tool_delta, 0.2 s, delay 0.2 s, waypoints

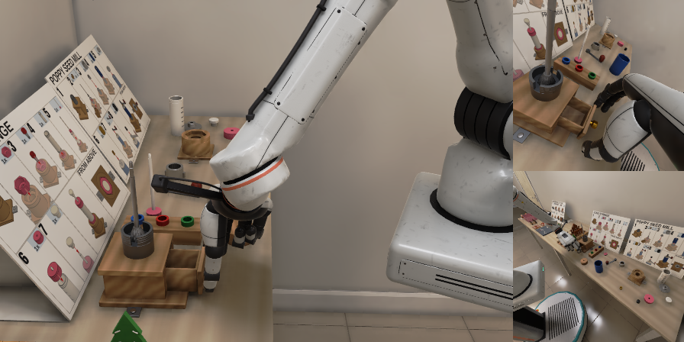R -63 551 742, -16 99 0, 1 0 100, 78, tips 21 17 177, 33 116 178, 9 116 178, -14 57 93, -30 55 85. Base. Camera 606, 1 45 89, 100 -2 0

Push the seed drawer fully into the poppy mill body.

R487477496499498501501t500500500i500500500m500500500r500500500l500501498 B500500500
